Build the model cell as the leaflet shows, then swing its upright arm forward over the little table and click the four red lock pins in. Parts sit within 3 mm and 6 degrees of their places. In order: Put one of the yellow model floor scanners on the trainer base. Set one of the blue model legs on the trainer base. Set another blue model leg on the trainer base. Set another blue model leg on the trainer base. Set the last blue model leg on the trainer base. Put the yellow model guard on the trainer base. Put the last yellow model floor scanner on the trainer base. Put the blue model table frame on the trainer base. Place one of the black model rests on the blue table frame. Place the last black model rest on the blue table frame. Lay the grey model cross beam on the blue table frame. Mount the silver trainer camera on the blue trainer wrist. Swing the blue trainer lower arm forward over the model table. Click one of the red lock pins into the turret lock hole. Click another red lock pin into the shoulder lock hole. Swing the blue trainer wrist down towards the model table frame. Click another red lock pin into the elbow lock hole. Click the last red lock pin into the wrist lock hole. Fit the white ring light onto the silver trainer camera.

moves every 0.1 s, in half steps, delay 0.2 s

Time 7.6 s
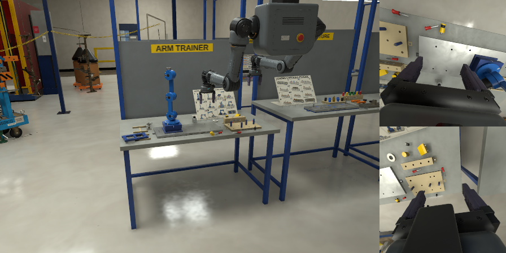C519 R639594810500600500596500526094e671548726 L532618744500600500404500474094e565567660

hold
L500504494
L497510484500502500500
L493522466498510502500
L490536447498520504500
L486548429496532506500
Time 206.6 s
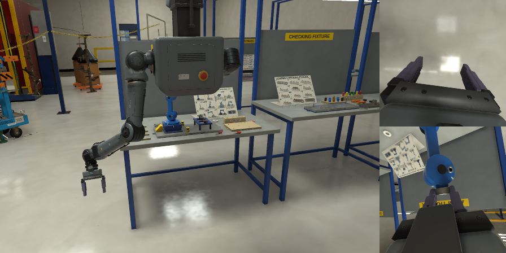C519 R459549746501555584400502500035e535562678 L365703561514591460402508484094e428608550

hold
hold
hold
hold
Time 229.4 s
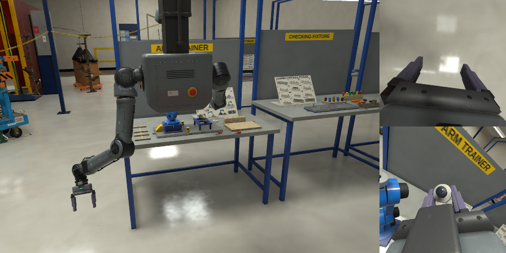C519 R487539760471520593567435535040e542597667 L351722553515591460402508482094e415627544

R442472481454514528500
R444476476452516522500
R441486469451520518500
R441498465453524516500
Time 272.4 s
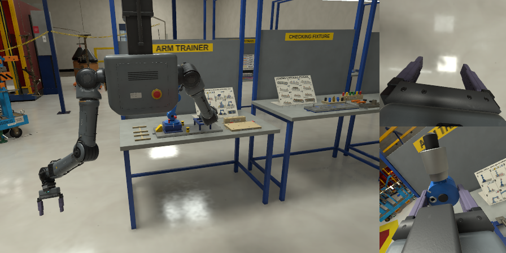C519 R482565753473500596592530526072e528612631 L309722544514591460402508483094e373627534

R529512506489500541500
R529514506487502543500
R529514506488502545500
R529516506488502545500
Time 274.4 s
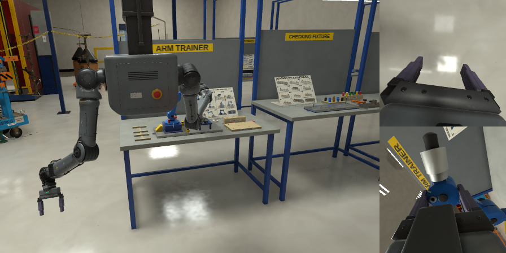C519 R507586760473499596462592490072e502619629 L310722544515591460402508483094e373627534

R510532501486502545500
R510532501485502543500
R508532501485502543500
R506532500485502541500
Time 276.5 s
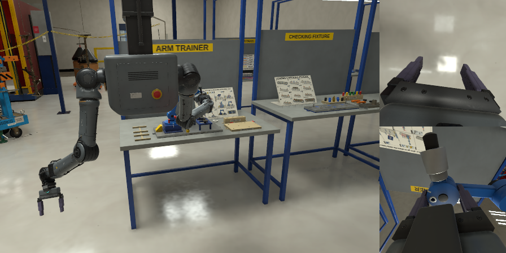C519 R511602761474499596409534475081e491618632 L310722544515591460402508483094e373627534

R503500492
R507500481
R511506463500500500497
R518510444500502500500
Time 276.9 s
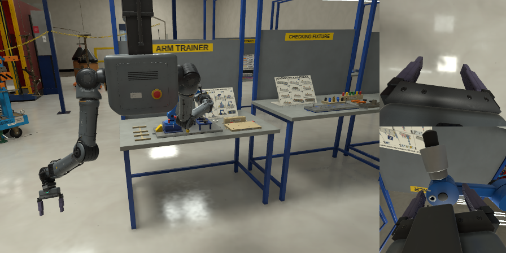C519 R512602760474500596409534475094e491619630 L310722544515591460402508483094e373627534

R527530442493506489500
R541558455480512474500
R545570464471516462500
R541562461469516458500e514520453
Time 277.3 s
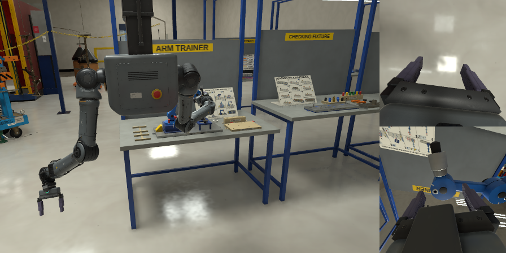C519 R517607749477506597411539477091e491623621 L310722544514591460402508483094e373627534

R538554453464514457500
R538546445462512457500
R535538441463510459500
R535536437461508461500
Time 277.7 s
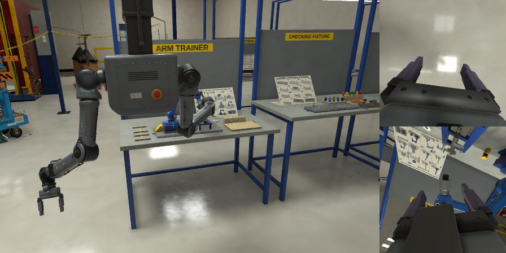C519 R525619741492531595422558475091e493626613 L310722544515591460402508483094e373627534

R535534433461506465500e556508451
R534530429463504469500e564506449
R529524437472502478500e549502456
R519516456487500489500
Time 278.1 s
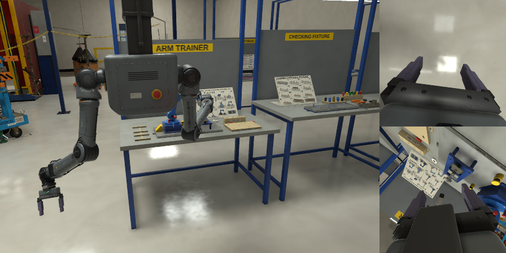C519 R534628725513559580442570458091e505629600 L310722544515591460402508483094e373627534

R508508477496500496500
R503502492
R502500500
hold
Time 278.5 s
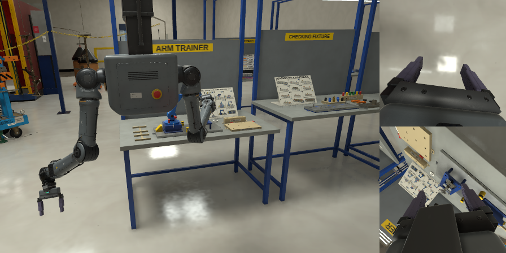C519 R537631717518565574447570452091e507629595 L310722544515591460402508483094e373627534

hold
hold
B500499500
B500496502
B499491505
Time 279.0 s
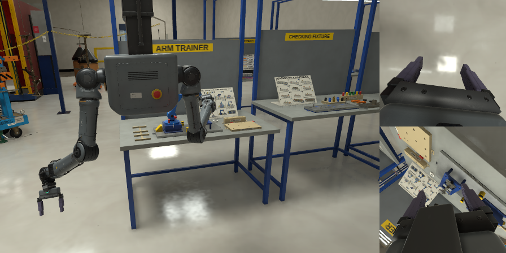C519 R538631717518565574447570452091e508629596 L310722544515591460402508483094e374627534

B499485508
B499478510
B498472513
B498466517
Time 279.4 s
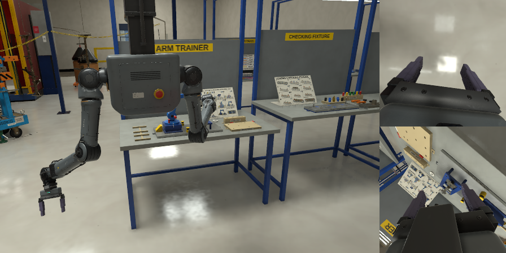C519 R539631719517565574448570451091e513629598 L314722542515591460402508481094e380627534

B498460520
B498455522
B498450525
B498446527
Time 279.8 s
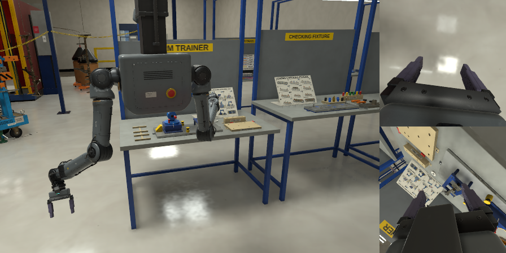C519 R546631728513565575450570448091e528629606 L331722539517591461403508476094e399627534

B497442529
B497438531
B498435532
B498432533
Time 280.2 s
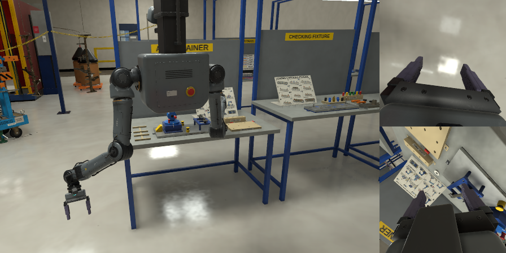C519 R556631742507565576455570444091e548629620 L357722536521591463406508468094e426627536

B497430534
B497429535
B498428536
B498428536
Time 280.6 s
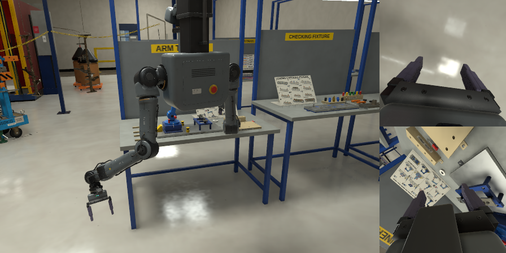C519 R566631761499565576461570440091e571629638 L390722535524591465410508458094e459627543

B497428536
B497429535
B498431534
B498433534
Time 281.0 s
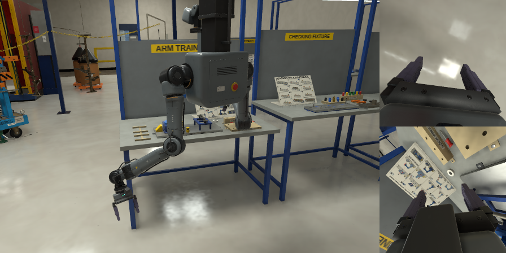C519 R574631781490565576468570436091e593629660 L425722537528591468415508448094e492627552

B497435533
B497438531
B498442528
B498446526
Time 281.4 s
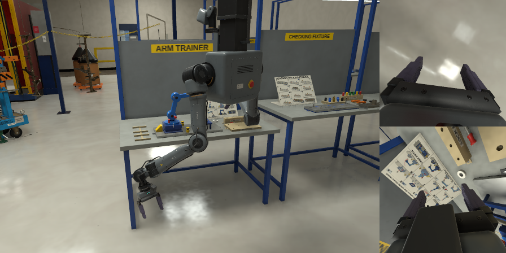C519 R580631801483565574475570433091e610629681 L456722543531591471420508440094e520627564

B498451525
B498455523
B498460520
B498466516
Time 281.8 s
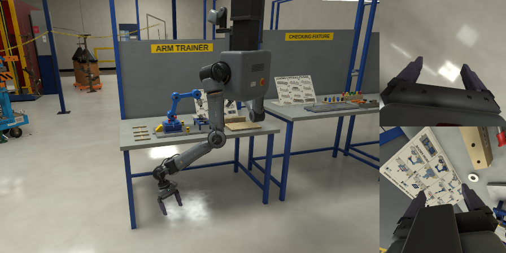C519 R583631817477565573480570431091e622629699 L480722550533591474425508434094e541627576

B498473513
B498479511
B499485508
B500491505
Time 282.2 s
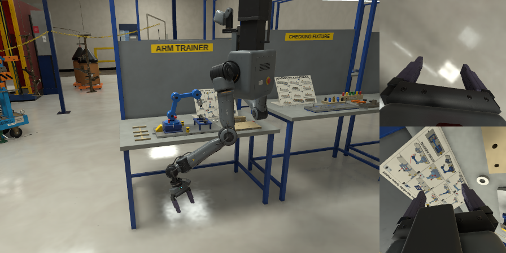C519 R584631826473565571483570430091e628629710 L494722555535591475429508430094e553627583

hold
hold
hold
hold
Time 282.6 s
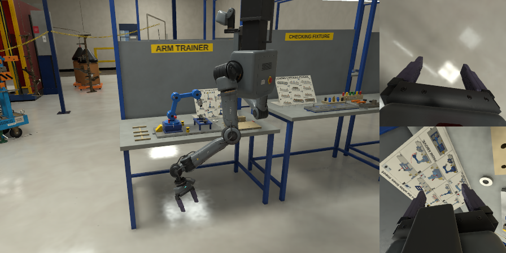C519 R584631829472565571484570430091e629629712 L497722556535591476430508429094e555627584

hold
hold
hold
R497498488500500498500
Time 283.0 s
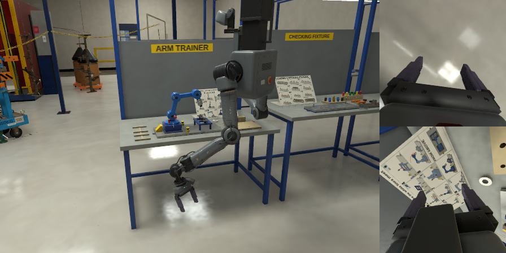C519 R584631828472565571484570430091e629629712 L497722556535591476430508429094e555627584

R498496474498500494500
R512500455495500486500
R531506439490500477500
R557522435483498467500
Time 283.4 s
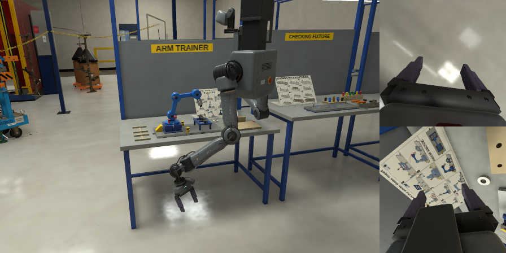C519 R584630824474566570486569429091e634629710 L497722556535591476430508429094e555627584

R580536443477496462500
R591546455469492460500
R593550460463488461500
R592554467459484467500
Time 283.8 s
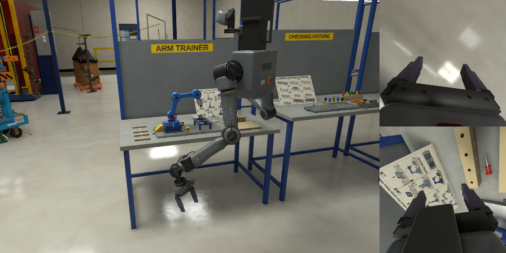C519 R598636811492580560505560421091e639629705 L497722556535591476430508429094e555627584

R594554470458482473500e430504508
R590556473456480481500
R588558477455478490500
R585562479460476497500
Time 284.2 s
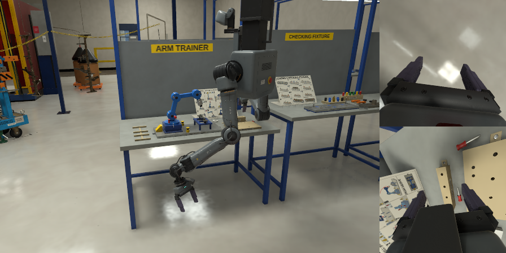C519 R618647805506594534527531409091e625630705 L497722556535591476430508429094e555627584

R579562484466478503500
R567562489472482506500
R554558494480488506500
R534546495490492505500
